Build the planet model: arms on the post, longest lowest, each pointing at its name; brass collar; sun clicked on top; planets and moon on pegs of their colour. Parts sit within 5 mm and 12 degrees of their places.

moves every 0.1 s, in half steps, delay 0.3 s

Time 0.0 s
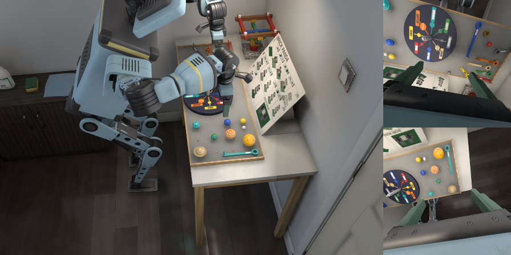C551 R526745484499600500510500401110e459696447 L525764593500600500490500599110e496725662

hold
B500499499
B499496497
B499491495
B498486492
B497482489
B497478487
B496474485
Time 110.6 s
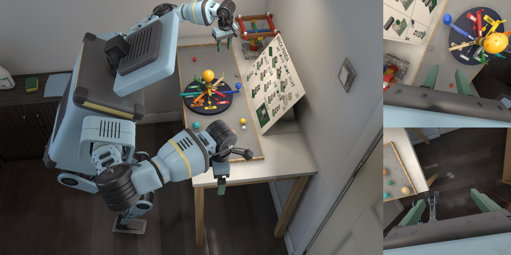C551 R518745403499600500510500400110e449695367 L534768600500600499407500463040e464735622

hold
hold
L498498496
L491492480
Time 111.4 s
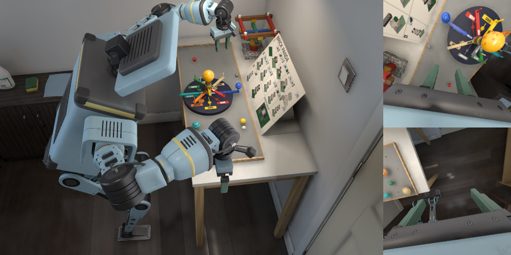C551 R519745404499600500510500401110e452696367 L532767597500600499408500462040e462735622

L451524389e516502486
L453526389
L453534389
L455536391498502500500
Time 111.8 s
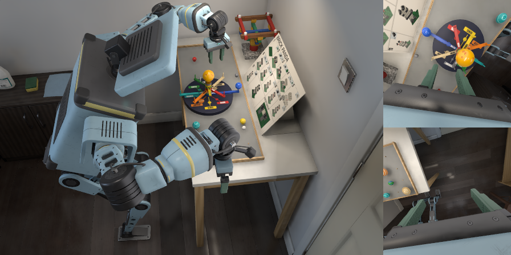C551 R519745404499600500510500401110e452696367 L523769576501600500407501463044e463733621

L455542393
L457548395
L457554399
L459562403e542524445
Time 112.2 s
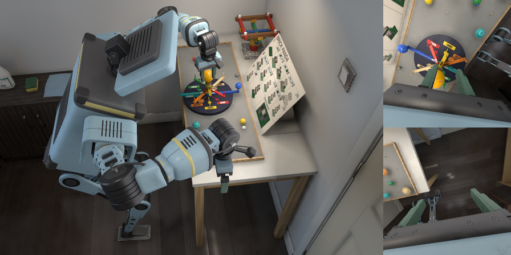C551 R519745404499600500510500401110e452695367 L513777551501600500407501463044e470735615

L463570409498502500500e540528439
L468578423
L476582441
L485568466
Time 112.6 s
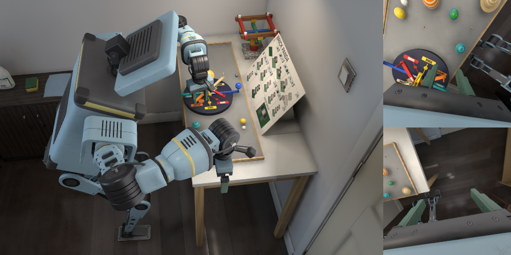C551 R519745404499600500510500401110e452695367 L504790529501600500407501464044e479740604

L492548486
L498526496500500500500
L500510500
L502502500
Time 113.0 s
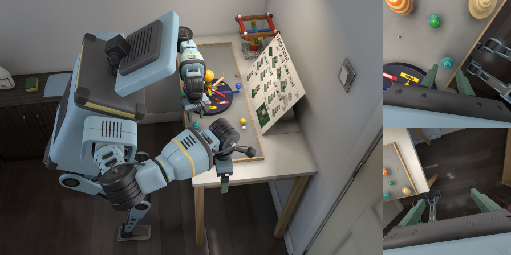C551 R519745404499600500510500401110e452695367 L499805518501600499407501464044e485749594

hold
L500500500
hold
hold
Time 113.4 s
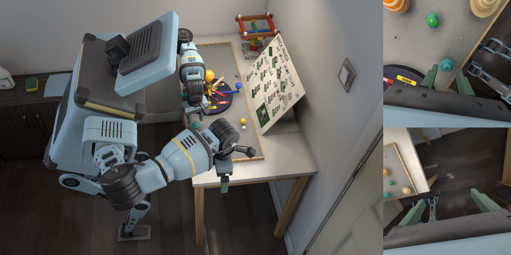C551 R519745404499600500510500401110e452695367 L499808518501600499407500464044e485751594

L502520500500500500497
L504540500
L502540500
L500526500
L500512500
L500504500
hold
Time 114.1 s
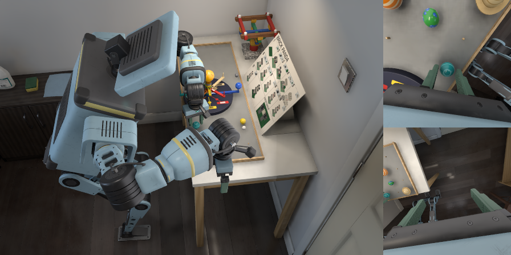C551 R519745404499600500510500401110e452696367 L500815518500600499407500464041e484755593

L500500500500500500497
L500500500500500500496
hold
L500500500500500500497
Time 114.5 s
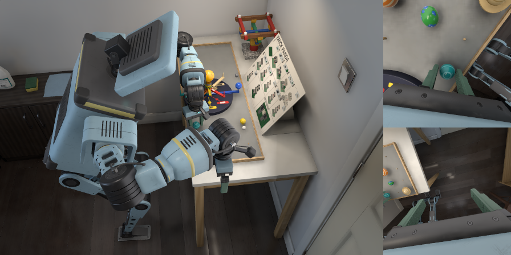C551 R519745404499600500510500401110e452696367 L500816518501600499407500464041e484756593

hold
L500500500500500500497
hold
hold
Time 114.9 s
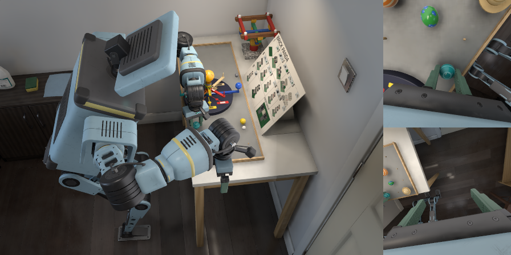C551 R519745404499600500510500401110e452695367 L500816518501600499407500464033e484756593

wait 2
L500474500
L500446500
L500420500
L498406506e504444506
L487420532e489450530
L476446561e468468561
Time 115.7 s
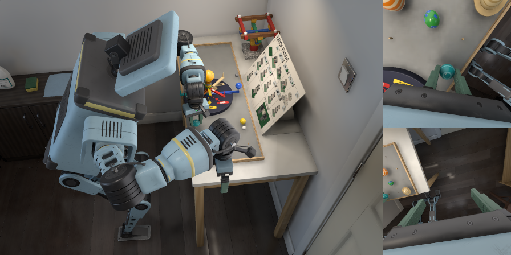C551 R519745404499600500510500401110e452696367 L500808518501600499407500464033e485750594

L465468591500500502500
L459484607
L457496611
L455506611
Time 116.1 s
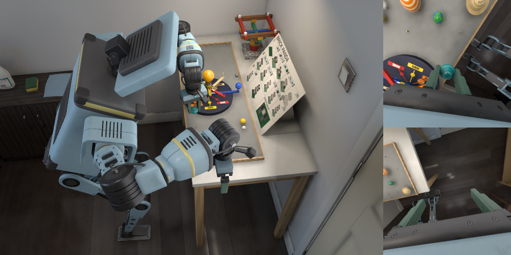C551 R519745404499600500510500401110e452695367 L496792527501600499407501464033e478742606

L457514607
L461520595e398500569
L474522567
L485520540
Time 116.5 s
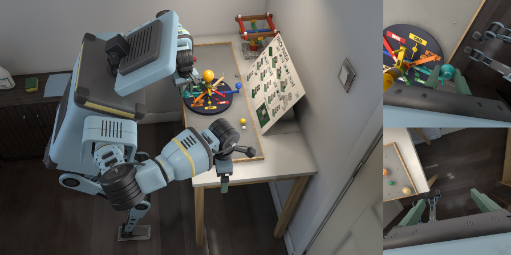C551 R519745404499600500510500401110e452695367 L487792549500600499407500464033e463743622

L493514518
L498508506
hold
hold
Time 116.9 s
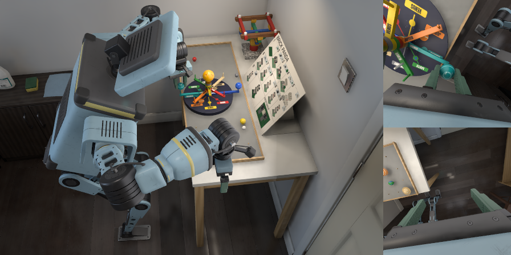C551 R519745404499600500510500401110e452696367 L481797565500600499407500464033e445744633

hold
L500502498
L500508498
L498510498
L498510500
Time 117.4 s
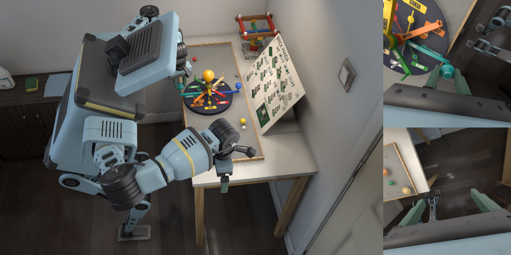C551 R519745404499600500510500401110e452696367 L481797565500600499407500464033e445744633

L500510500
L500512500
L500512500
L500510500
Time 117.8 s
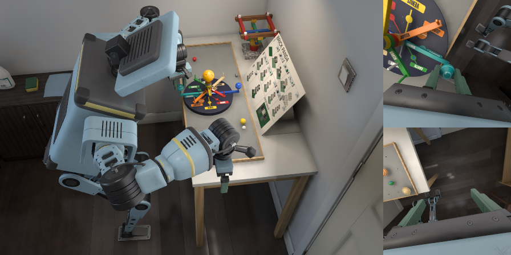C551 R519745404499600500510500401110e452696367 L480800565500600499407500464033e445745633

L500508500
hold
hold
hold
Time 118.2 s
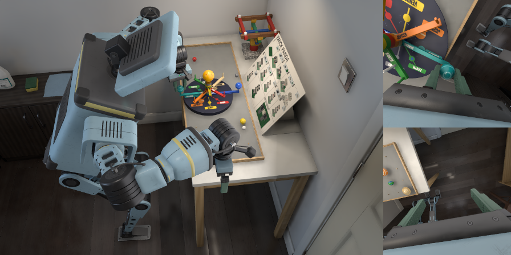C551 R519745404499600500510500401110e452696367 L480802565500600499407500464033e445746633

L500500500500500500509
hold
hold
hold
L500488500
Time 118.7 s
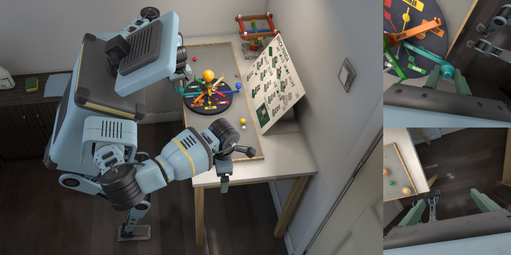C551 R519745404499600500510500401110e452696367 L480802565500600499407500464041e445746633

L500466500
L506456516
L513464548
L520478581500500500497
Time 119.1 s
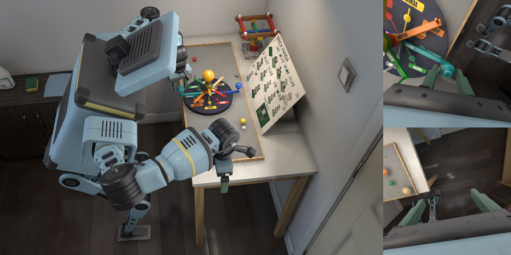C551 R519745404499600500510500401110e452696367 L480799565500600499407500464042e445745633

L523494605
L527508617502500500497
L529514619
L529518619502500498497
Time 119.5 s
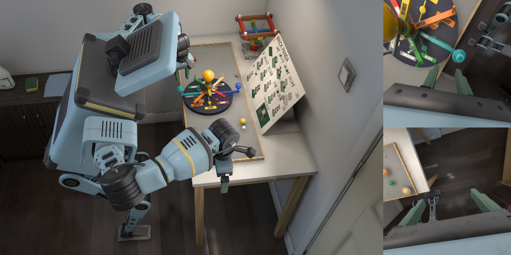C551 R519745404499600500510500401110e452696367 L484793577500600499407500464039e437743636

L529522619
L529524617
L529528617500500500500
L527532613e498498502
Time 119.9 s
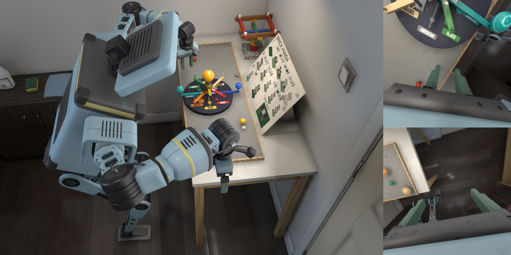C551 R519745404499600500510500401110e452696367 L490797604501600500407500464033e423742640

L525534607e510500498
L523532589e514504498
L516530559
L509522530
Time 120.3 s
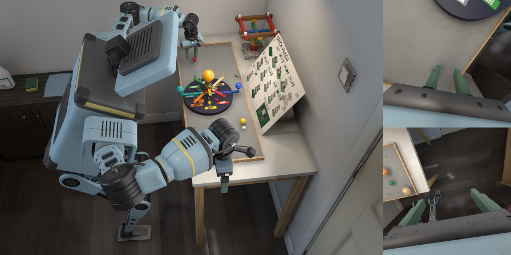C551 R519745404499600500510500401110e452696367 L495803629500600499407500464033e419742640

L504512510
L502506502
hold
hold
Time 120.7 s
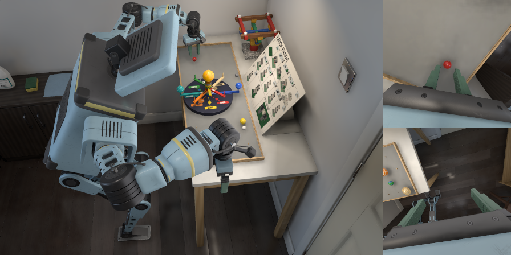C551 R519745404499600500510500401110e452696367 L498809641500600499407500464033e422743640

hold
L500522498500500500497
L500544496
L500544498
L500530500
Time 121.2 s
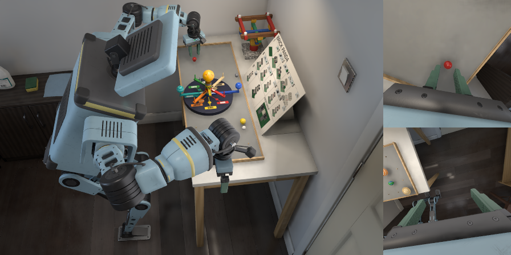C551 R519745404499600500510500401110e452696367 L498809641501600499407501464031e422744640

L500514500
hold
L500500500
L500500500500500500497
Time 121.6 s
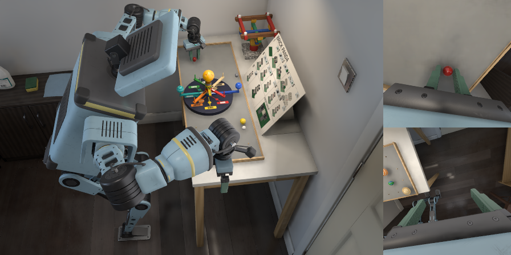C551 R519745404499600500510500401110e452696367 L498818640500600499407500464030e423746639

hold
L500500500500500500497
hold
L500500500500500500497
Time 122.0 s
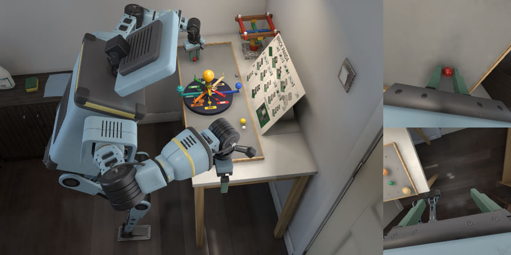C551 R519745404499600500510500401110e452696367 L498818640501600499407500464027e423746639

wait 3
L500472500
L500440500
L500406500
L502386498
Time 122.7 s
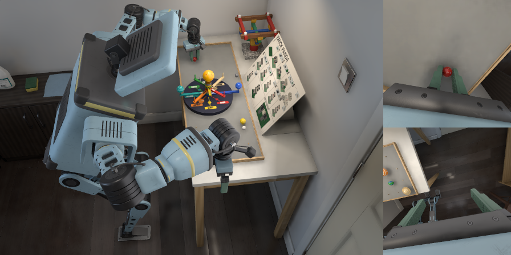C551 R519745404499600500510500401110e452696367 L498818640501600499407500464023e423746639

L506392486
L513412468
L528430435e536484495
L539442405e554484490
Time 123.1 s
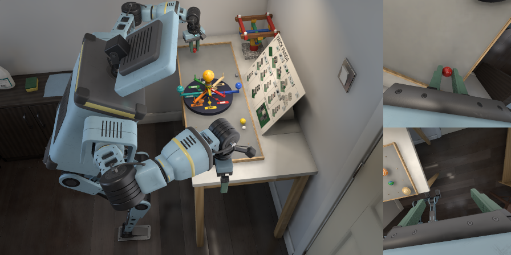C551 R519745404499600500510500401110e452696367 L498799640501600499407501464023e421742640

L543452391e569486484
L545462387
L545468385
L545474385
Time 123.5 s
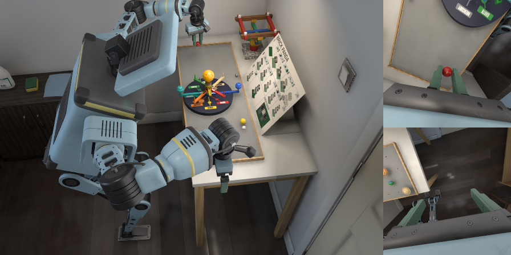C551 R519745404499600500510500401110e452695367 L504782627501600499407501464023e429739639

L547478383
L547484383e583482452
L547492383
L547500383
